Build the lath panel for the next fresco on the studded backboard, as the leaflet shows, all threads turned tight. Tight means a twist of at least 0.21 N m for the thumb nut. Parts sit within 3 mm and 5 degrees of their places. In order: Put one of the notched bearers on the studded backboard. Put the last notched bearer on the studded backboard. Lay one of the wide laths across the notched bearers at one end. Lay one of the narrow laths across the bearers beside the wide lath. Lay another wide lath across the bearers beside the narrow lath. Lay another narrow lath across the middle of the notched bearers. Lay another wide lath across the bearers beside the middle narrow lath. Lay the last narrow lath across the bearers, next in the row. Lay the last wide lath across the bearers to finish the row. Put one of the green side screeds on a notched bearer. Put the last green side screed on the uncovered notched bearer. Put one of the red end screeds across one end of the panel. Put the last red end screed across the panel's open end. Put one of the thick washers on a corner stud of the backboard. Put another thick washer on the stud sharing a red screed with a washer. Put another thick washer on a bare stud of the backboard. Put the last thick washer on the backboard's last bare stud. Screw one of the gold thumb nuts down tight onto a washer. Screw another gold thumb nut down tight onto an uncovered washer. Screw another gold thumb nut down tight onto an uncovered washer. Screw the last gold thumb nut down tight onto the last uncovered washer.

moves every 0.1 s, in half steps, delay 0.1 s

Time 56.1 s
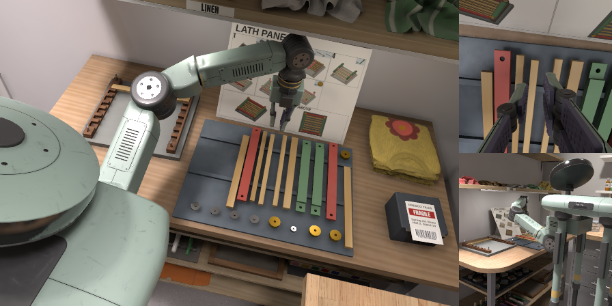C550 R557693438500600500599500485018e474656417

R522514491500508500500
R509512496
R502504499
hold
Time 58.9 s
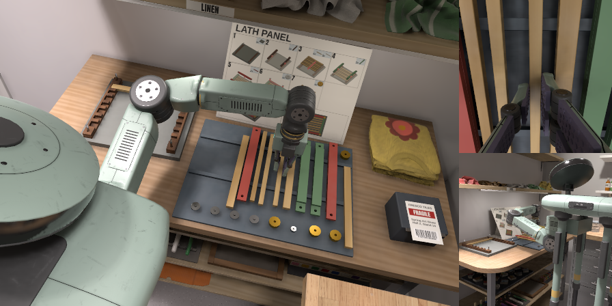C550 R557710412500600500598500480012e468660420

R496448502500506500500
R486438508500512500500
R462434524500520500500
R438442538500528500500
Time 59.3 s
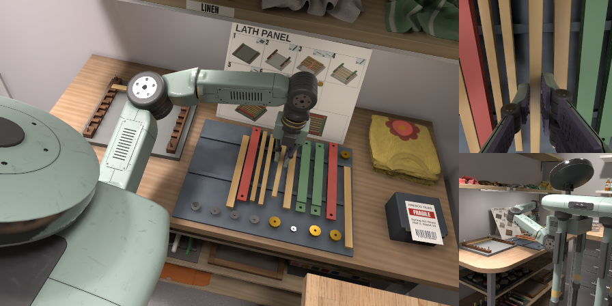C550 R555699414500600500597500474012e467656419

R418466549500534500500
R408486555501536502500
R403498559499540503500
R403500559498542501500e418528510
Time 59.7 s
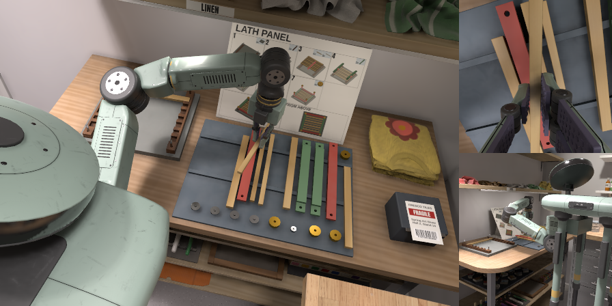C550 R537692424500600501587500451012e452655420

R401500560500542500500e415526504
R404500556501542502500e416502491
R402500557501544502500e419498486
R404500556501546502500e423496480
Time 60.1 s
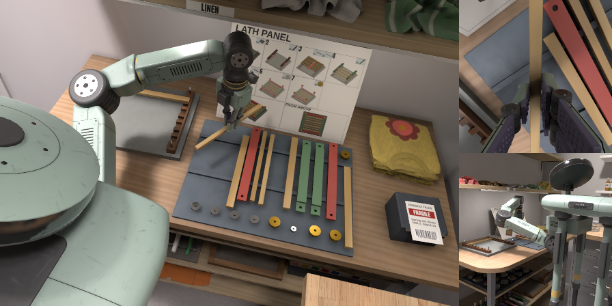C550 R516692437500600500567500426012e433659421

R403502559501546502500e426494476
R401500560501546502500e431506479
R405500558500544500500e439502477
R403500559500544500500e441496472
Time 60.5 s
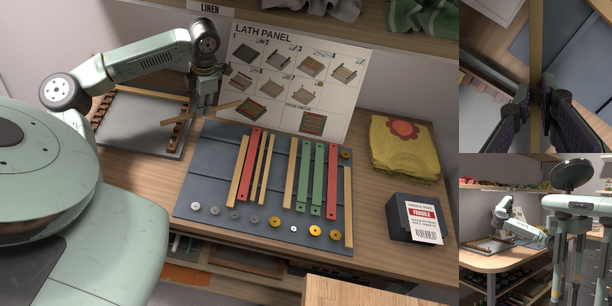C550 R495693449501600500539500408012e417659416

R401498560501544502500e449502476
R405500558501542502500e458498476
R403502559501540502500e462490475
R406502556500536500500e466500479
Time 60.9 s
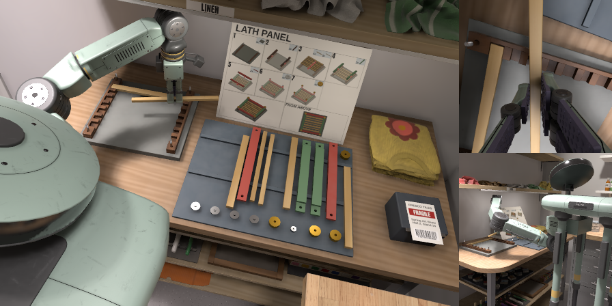C550 R472693463500600500505500400012e404659410

R410510554500532500500
R422522547501528502500
R445536533501520502500
R469546519503512501500e482514494
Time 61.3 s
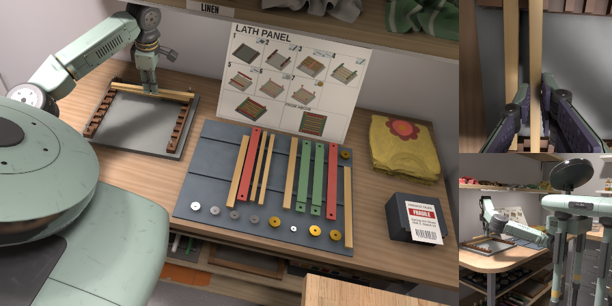C550 R456696473500600500486500401012e400661408

R489540509e488500492
R496526502e493494494
R502514499e499496498
hold
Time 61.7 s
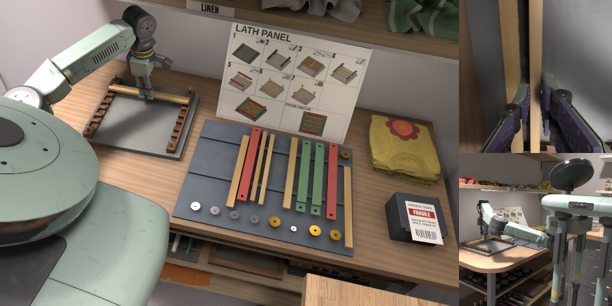C550 R453703474500600501483501401012e397663407

hold
hold
hold
R500502500
R499504498
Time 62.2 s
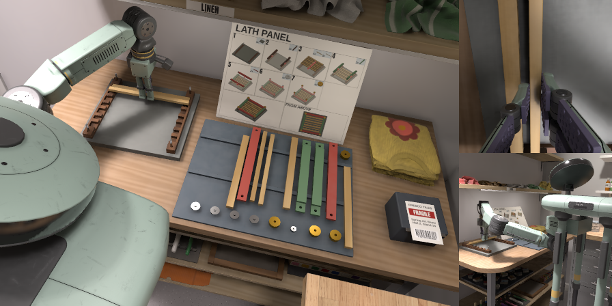C550 R454704474500600501483501401012e397663406

R499508498
R500510500
R500512500
R500512500
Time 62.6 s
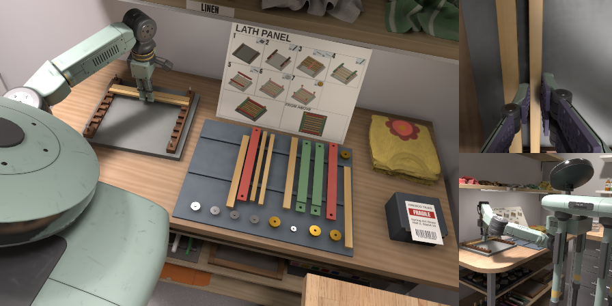C550 R454706474500600501483501401012e396664406

R498512501
R498514501
R500514500
R500500500
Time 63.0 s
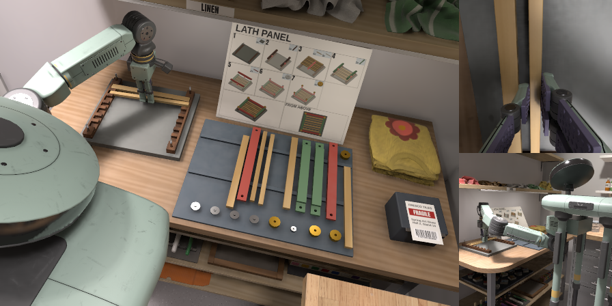C550 R454707474501600501483501401012e396664406

R500500500498500501500
hold
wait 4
R500496500
R498496501
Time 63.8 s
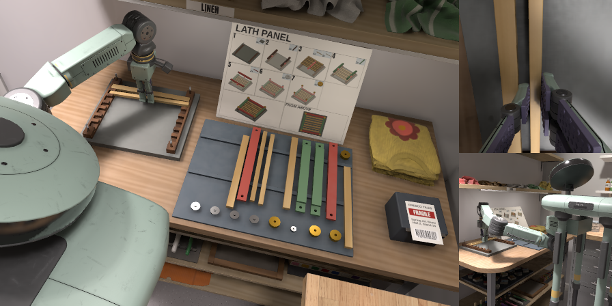C550 R454707474501600500483500401012e396664406

hold
R498502501
R498506501
R500510500
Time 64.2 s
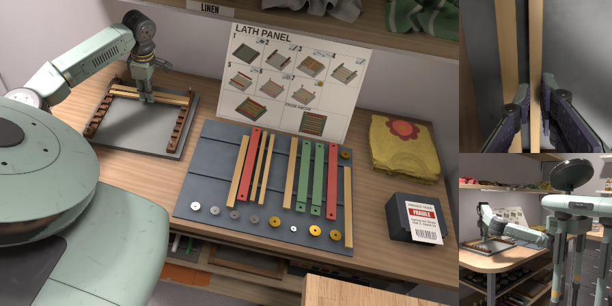C550 R453706474500600500483500401012e396664406

R500512500
R500500500
hold
hold
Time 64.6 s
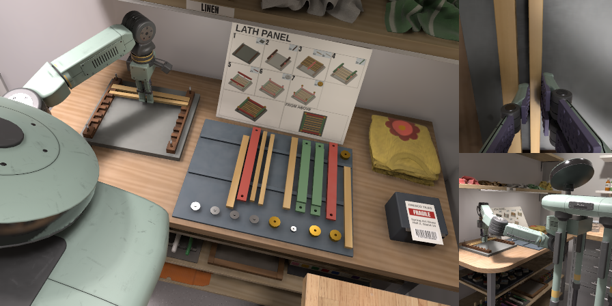C550 R453707474500600500483500401012e396664406

hold
hold
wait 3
R500496500
hold
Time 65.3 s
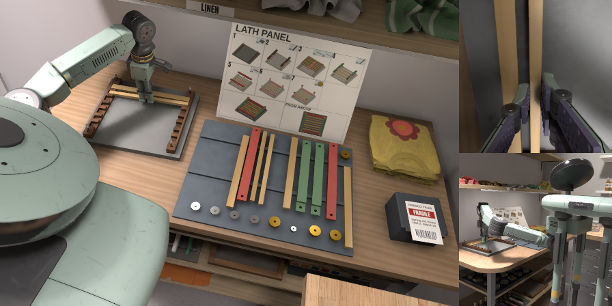C550 R453707474500600500483500401012e396664406

hold
R499502498
R499508498
R499512498
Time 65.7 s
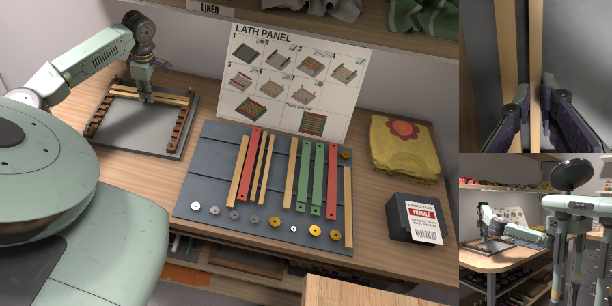C550 R453707474501600500483500401012e396664406

R500514500
R500500500
hold
hold
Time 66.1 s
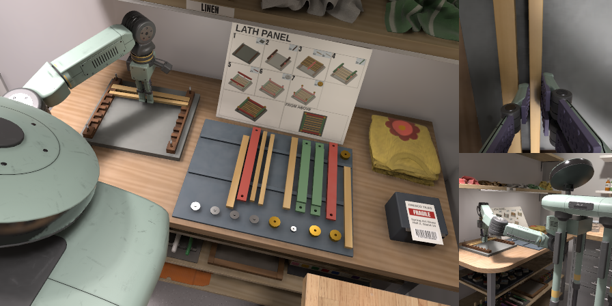C550 R453707474500600500483500401012e396664406

hold
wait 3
R500498500
R500496500
R501496502
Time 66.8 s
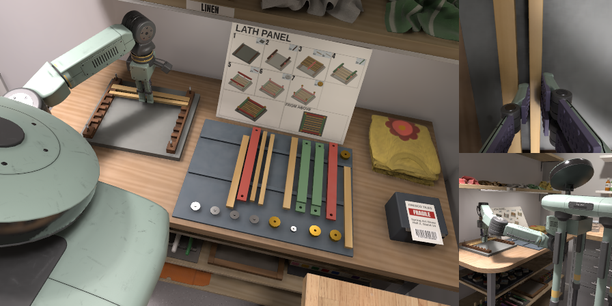C550 R453707474500600500483500401012e396664406

R501500502
R501506502
R500510500
R500512500
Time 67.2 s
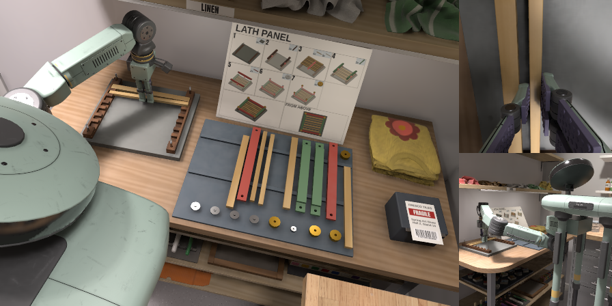C550 R453707474500600500483500401012e396664406

R500514500
R500500500
hold
hold
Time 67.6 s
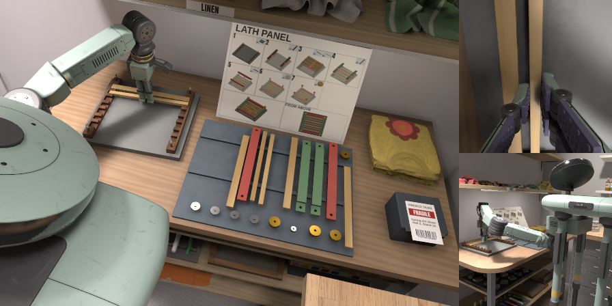C550 R453707474500600500483500401012e396664406

hold
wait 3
R500498500
R501496502
hold
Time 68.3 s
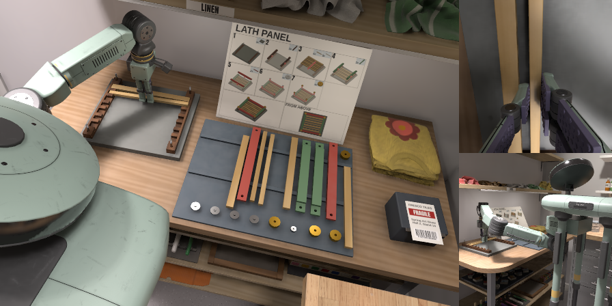C550 R453706474500600500483500401012e396664406

R500502500
R500508500
R498510501
R498514501
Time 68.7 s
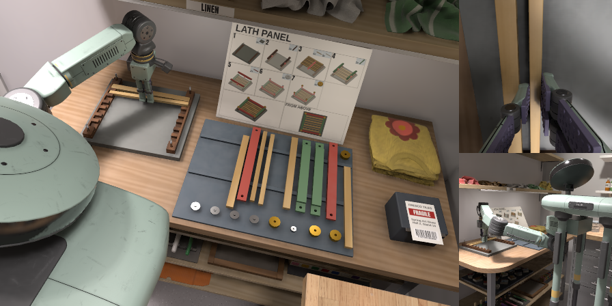C550 R453707474500600500483500401012e396664407

R500502500
hold
R501500502
hold
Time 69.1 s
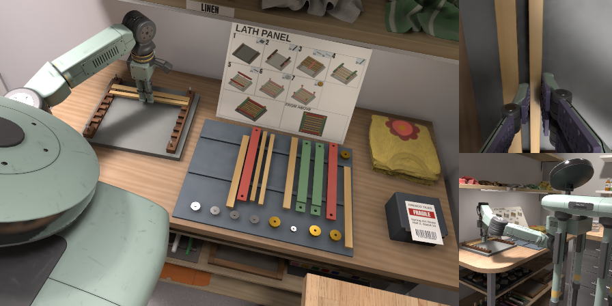C550 R453707474500600500483500401012e396664407

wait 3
R500500500
R500496500
R499496498
R500498496
R500504496
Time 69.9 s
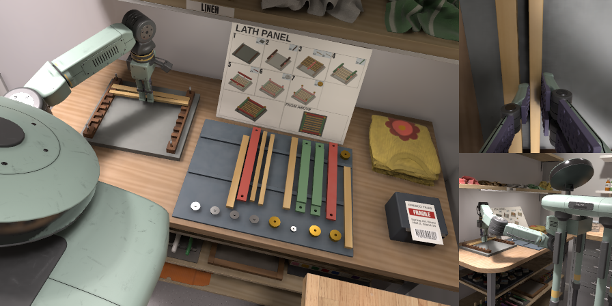C550 R453706474500600500483500401012e396664406

R499508498
R498512501
R500514500
R500500500
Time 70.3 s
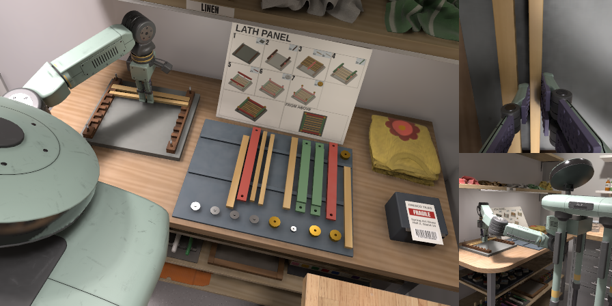C550 R453707474501600501483501401012e396664406

hold
hold
hold
hold
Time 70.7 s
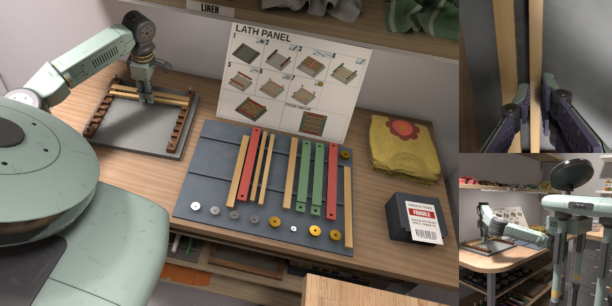C550 R453707474501600500483500401012e396664406

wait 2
R500498500
R498496501
R499496503
R500500504
R501506502
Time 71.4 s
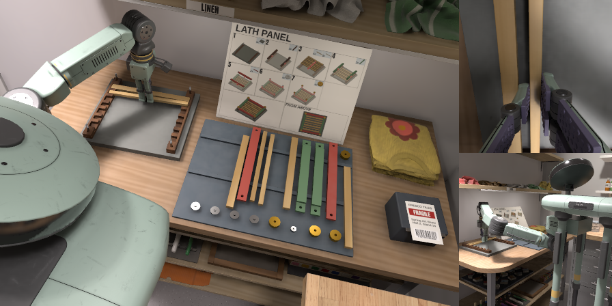C550 R453706474501600500483500401012e396664406

R500510500
R500512500
R500514500
R500500500
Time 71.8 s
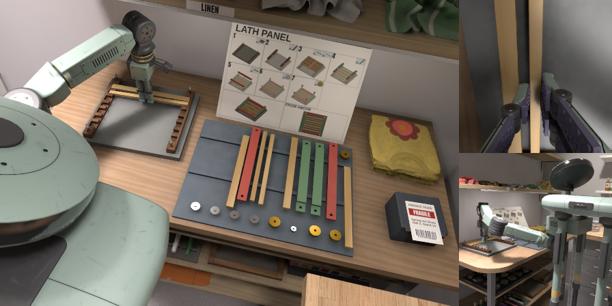C550 R453707474500600501483501401012e396664406

hold
hold
hold
hold
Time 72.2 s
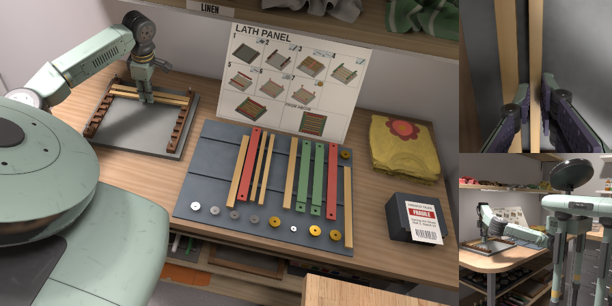C550 R453707474500600500483500401012e396664406

hold
hold
R501498502
R501496502
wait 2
R499506498
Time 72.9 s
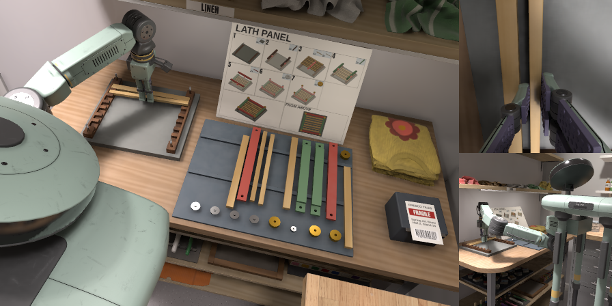C550 R453706475501600500483500401012e396664407

R499510498
R500512500
R500514500
R500500500
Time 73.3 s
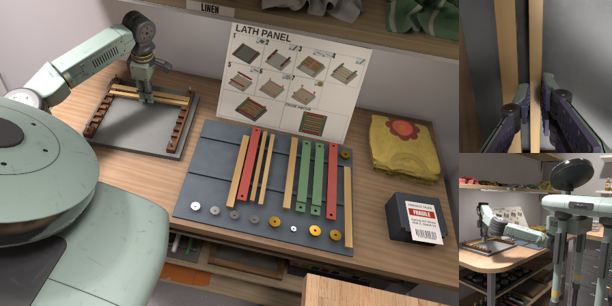C550 R453707474500600501483501401012e396664406

hold
hold
hold
hold
hold
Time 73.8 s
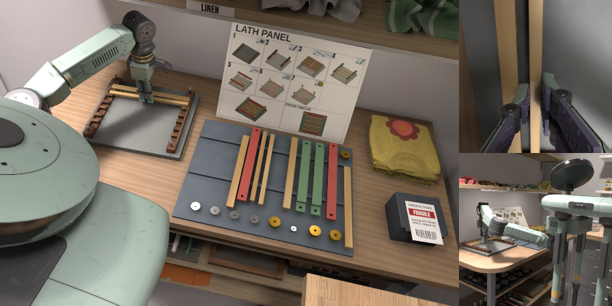C550 R453707474500600500483500401012e396664406

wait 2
R498498501
R496498500
R496500500
R497506499
R500512500
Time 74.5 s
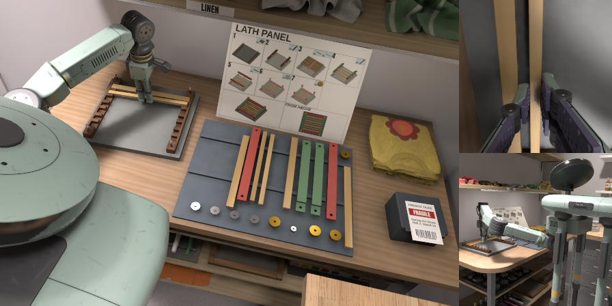C550 R452707474501600500483500401012e396664406

R500512500
R500508500
R500506500
hold
R500500500500500500500
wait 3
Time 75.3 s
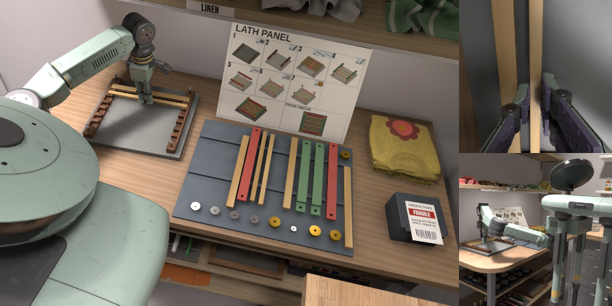C550 R452708474500600500483500401012e395665406

hold
hold
R500500500500500500510
hold
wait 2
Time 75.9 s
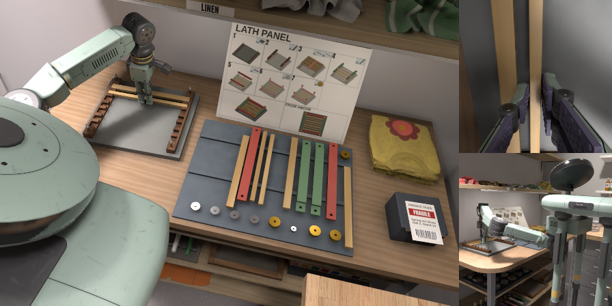C550 R452708474500600500483500401019e395665406

hold
R500500500500500500493
hold
hold
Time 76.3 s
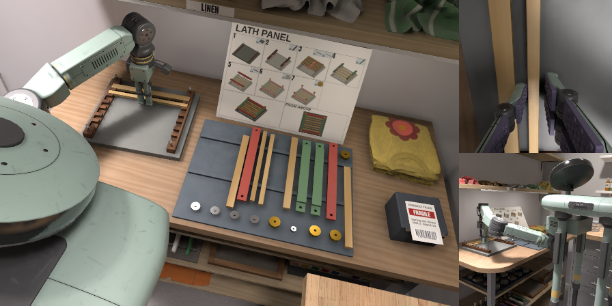C550 R452708474500600500483500401020e395665406

hold
R500498500
R500486500
R502470499500498500500
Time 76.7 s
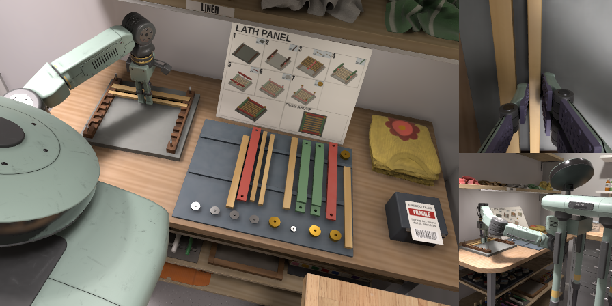C550 R452708474500600500483500401015e395665406

R507452497500494500500
R517444493499488498510
R544446486500482500500
R572456475500474500500
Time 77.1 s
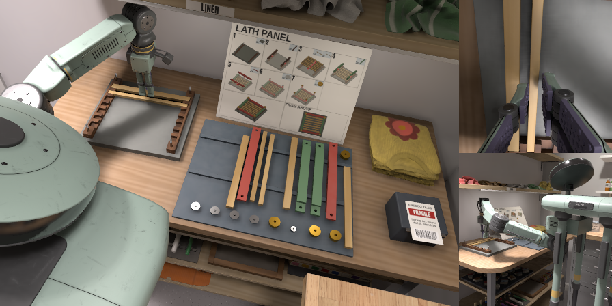C550 R455697473500600500490500401017e398660406

R593474468500468500500
R599492466500466500500
R605500466500462500500
R604500464500462500500
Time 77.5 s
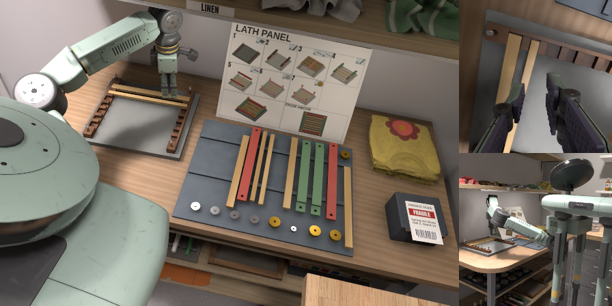C550 R475693467500600500513500401025e407654409

R606498463499460498500
R602500465499458498500
R602500465500456500500e567494520
R604500464500456500500e571508525
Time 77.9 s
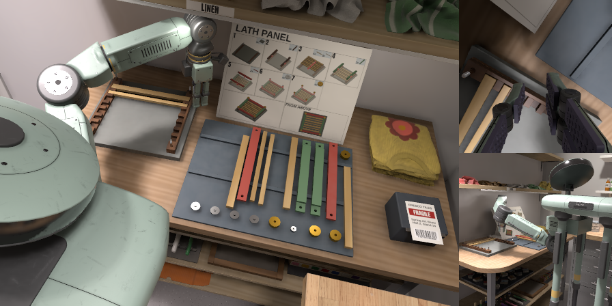C550 R500693458499600500546500411025e423650414

R603500467499458498500
R602500465499458498500
R604500464502458499500
R604500464502458499500e585510513
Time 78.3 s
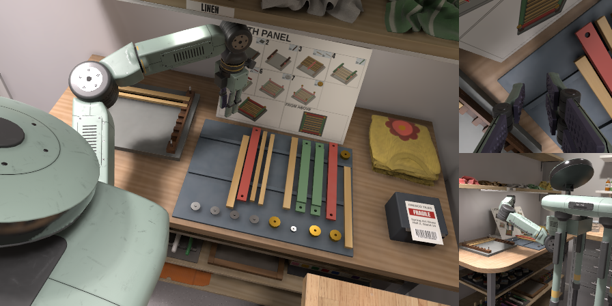C550 R519693451500600500568500427025e436650417

R604500464499458498500e589516511
R603502467499458498500e589506500
R602500465502460499500e593498490
R602500465502464499500e593498484
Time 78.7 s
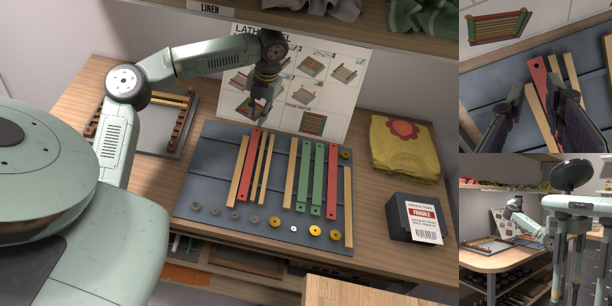C550 R544693443500600500589500454025e460651418

R595502468502468499500
R589502470500472500500
R574504474499478498500
R559508480501482497500
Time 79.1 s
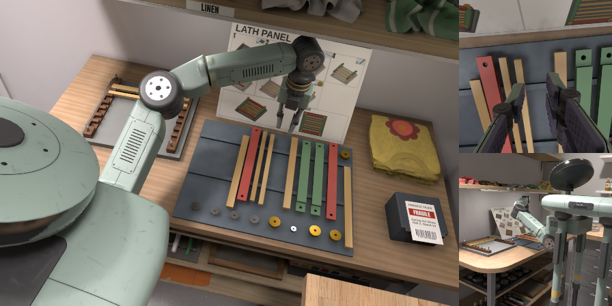C550 R562693437499600500596501472025e475651414

R539512489502488499500
R523514493502492499500
R509510496
hold
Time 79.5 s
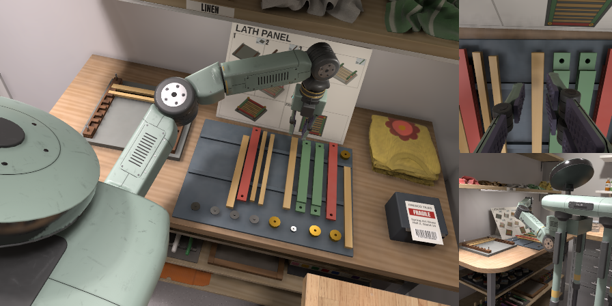C550 R569696435500600500598500481025e484653411

R500500500
hold
R499502498
R497504486
R495510472
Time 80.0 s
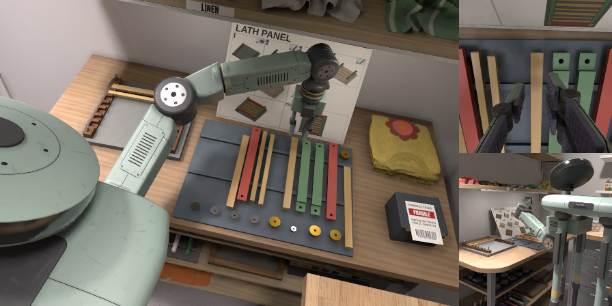C550 R569696434500600501598500480025e483653412

R491516456
R487522443
R485530431e476510516
R485536426e478524520
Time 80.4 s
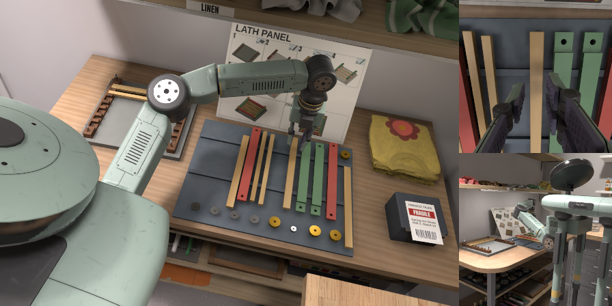C550 R567699425500600501598500480025e479652413

R489540442e485524517
R492540458
R495534476498500501500
R497526488
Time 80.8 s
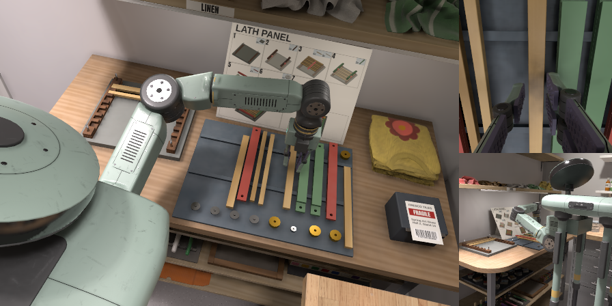C550 R564708412500600501598500480025e475656417

R498514496
hold
hold
hold
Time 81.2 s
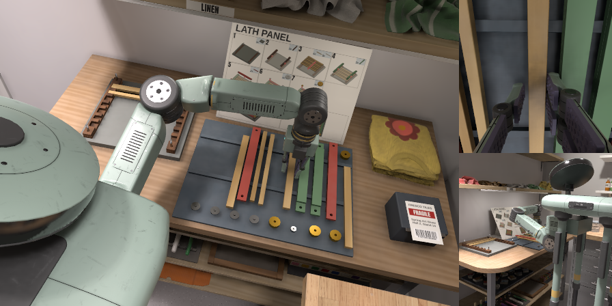C550 R564711411500600500598500480025e474657417

R502500499500500500484
R504500500
hold
hold
hold
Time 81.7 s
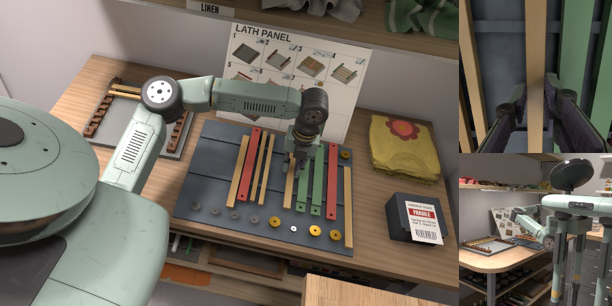C550 R565711411500600500598500480020e475657417

hold
hold
R500484500
R500468500
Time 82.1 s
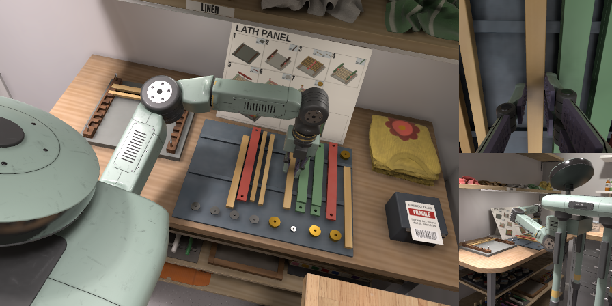C550 R565711411500600500598500480019e475657417

R496450500500506500500
R489440505500510500500
R466436518500516500500
R444444527500524500500
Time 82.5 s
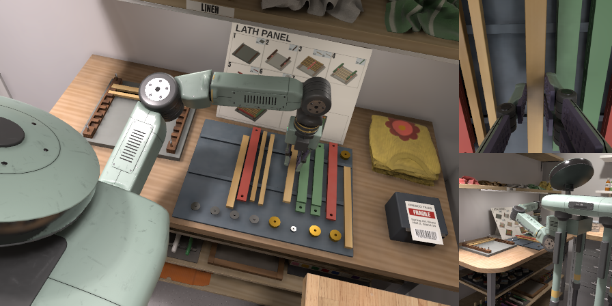C550 R564701412500600500597500477019e474653415

R419462540500530500500
R409484546499534503500
R403496548499536503500
R403500548498538501500
